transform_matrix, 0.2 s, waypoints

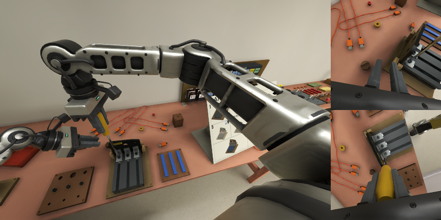R 426 54 265, -2 1 -100, -93 36 2, 25. L 488 126 131, 15 -70 -70, -98 -20 -1, 18. Base. Camera 117 -35 539, 70 -31 -64, -41 -91 0
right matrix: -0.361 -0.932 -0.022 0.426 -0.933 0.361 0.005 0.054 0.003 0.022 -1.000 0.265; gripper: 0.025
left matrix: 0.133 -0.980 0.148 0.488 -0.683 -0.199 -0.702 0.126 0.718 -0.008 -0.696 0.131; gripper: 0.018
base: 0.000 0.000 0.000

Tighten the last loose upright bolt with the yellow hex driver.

right matrix: -0.968 -0.249 0.004 0.427 -0.249 0.968 -0.002 0.054 -0.004 -0.003 -1.000 0.264; gripper: 0.015
left matrix: 0.133 -0.980 0.148 0.488 -0.683 -0.199 -0.702 0.126 0.718 -0.008 -0.696 0.130
